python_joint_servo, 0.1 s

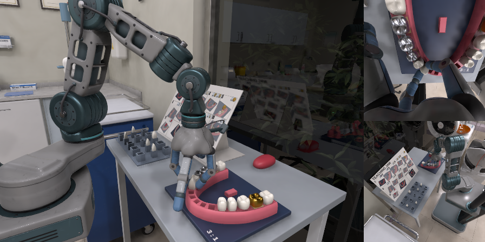R joints -44 88 12 120 0 48 91, 412 -114 58, 0 0 -100, -72 -70 0, 160, tips 0 -126 136, 17 0 159, 0 125 137, -16 0 159. Torso joints 590. Base. Camera 142 -542 383, 46 83 -30, 87 -49 0
arm.servo_j([-0.764, 1.544, 0.210, 2.096, -0.001, 0.834, 1.593])
arm.gripper.move(0.160)
arm.move_thumb(0.000, -0.126, 0.136)
arm.move_index(0.017, 0.000, 0.159)
arm.move_middle(0.000, 0.125, 0.137)
arm.move_ring(-0.016, 0.000, 0.159)
torso.move(0.590)
base.move(0.000, 0.000, 0.000)

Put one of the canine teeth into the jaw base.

arm.servo_j([-0.764, 1.544, 0.213, 2.098, -0.002, 0.829, 1.593])
arm.move_index(0.023, 0.000, 0.159)
arm.move_middle(0.000, 0.125, 0.136)
arm.move_ring(-0.024, 0.000, 0.159)
